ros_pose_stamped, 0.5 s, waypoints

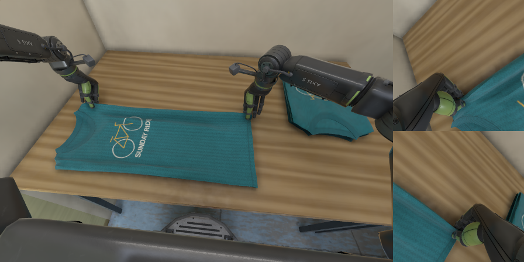R 521 -145 36, -47 0 -88, 88 1 -47, 0, tips 15 37 125, 21 52 126, 4 51 127, -13 47 122, -27 49 109. L 518 465 37, -47 -1 -88, -88 -2 47, 0, tips 16 -37 125, 22 -51 126, 2 -47 125, -13 -47 122, -28 -49 109. Base. Head 6 54. Camera 96 8 504, 58 6 -82, 10 -100 0
right_pose: {position: {x: 0.5206, y: -0.1445, z: 0.0361}, orientation: {x: -0.683, y: -0.690, z: 0.170, w: 0.172}}
right_gripper: {position: 0.0000}
right_thumb: {thumb_x: 0.0152, thumb_y: 0.0367, thumb_z: 0.1253}
right_index: {index_x: 0.0214, index_y: 0.0515, index_z: 0.1260}
right_middle: {middle_x: 0.0036, middle_y: 0.0512, middle_z: 0.1274}
right_ring: {ring_x: -0.0127, ring_y: 0.0467, ring_z: 0.1218}
right_little: {little_x: -0.0274, little_y: 0.0488, little_z: 0.1092}
left_pose: {position: {x: 0.5175, y: 0.4648, z: 0.0367}, orientation: {x: 0.693, y: -0.679, z: -0.171, w: 0.172}}
left_gripper: {position: 0.0000}
left_thumb: {thumb_x: 0.0159, thumb_y: -0.0371, thumb_z: 0.1247}
left_index: {index_x: 0.0221, index_y: -0.0510, index_z: 0.1259}
left_middle: {middle_x: 0.0025, middle_y: -0.0474, middle_z: 0.1246}
left_ring: {ring_x: -0.0127, ring_y: -0.0466, ring_z: 0.1219}
left_little: {little_x: -0.0281, little_y: -0.0485, little_z: 0.1090}
base: {forward: 0.0000, left: 0.0000, turn_left: 0.000}
head: {pan: 0.098, tilt: 0.950}

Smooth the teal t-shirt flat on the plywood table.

right_pose: {position: {x: 0.5238, y: -0.1445, z: 0.0343}, orientation: {x: -0.685, y: -0.692, z: 0.160, w: 0.163}}
right_thumb: {thumb_x: 0.0214, thumb_y: 0.0843, thumb_z: 0.0977}
right_index: {index_x: 0.0179, index_y: 0.0233, index_z: 0.1110}
right_middle: {middle_x: 0.0054, middle_y: 0.0344, middle_z: 0.1180}
right_ring: {ring_x: -0.0127, ring_y: 0.0476, ring_z: 0.1218}
right_little: {little_x: -0.0280, little_y: 0.0486, little_z: 0.1095}
left_pose: {position: {x: 0.5199, y: 0.4647, z: 0.0338}, orientation: {x: 0.695, y: -0.681, z: -0.162, w: 0.163}}
left_thumb: {thumb_x: 0.0219, thumb_y: -0.0815, thumb_z: 0.0979}
left_index: {index_x: 0.0174, index_y: -0.0240, index_z: 0.1115}
left_middle: {middle_x: 0.0056, middle_y: -0.0364, middle_z: 0.1180}
left_ring: {ring_x: -0.0127, ring_y: -0.0465, ring_z: 0.1219}
left_little: {little_x: -0.0279, little_y: -0.0494, little_z: 0.1090}
base: {forward: 0.0001, left: 0.0000, turn_left: 0.000}
